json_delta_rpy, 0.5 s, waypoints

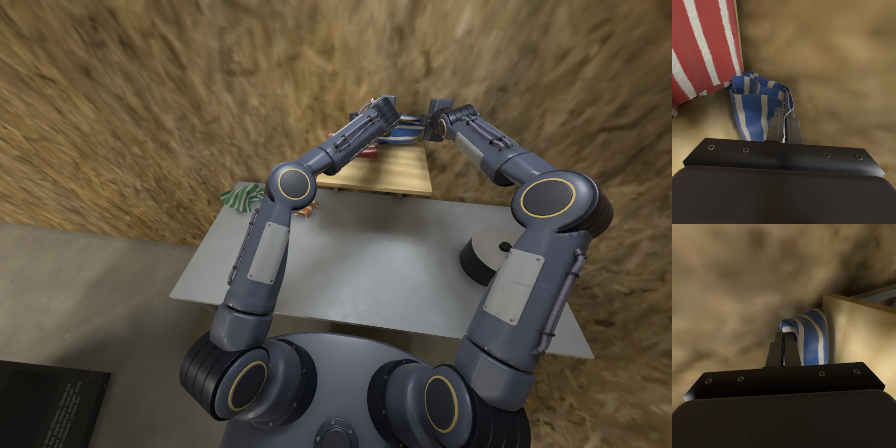R 818 -184 412, 89 12 -43, -43 0 -90, 2. L 820 -55 413, 89 -12 -44, 44 0 90, 3. Base. Head 8 52. Camera 49 10 790, 61 9 -79, 14 -99 0

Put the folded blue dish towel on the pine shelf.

{"right": {"position": {"x": -40.8, "y": -0.8, "z": -49.4}, "rotation": {"roll": 0.3, "pitch": 12.2, "yaw": 0.0}, "grip": 0.00}, "left": {"position": {"x": -41.2, "y": -0.5, "z": -49.0}, "rotation": {"roll": 0.0, "pitch": 11.9, "yaw": 0.0}, "grip": 0.02}, "base": {"forward": 0.0, "left": -0.2, "turn_left": 0.0}, "head": {"pan": -0.1, "tilt": 0.0}}
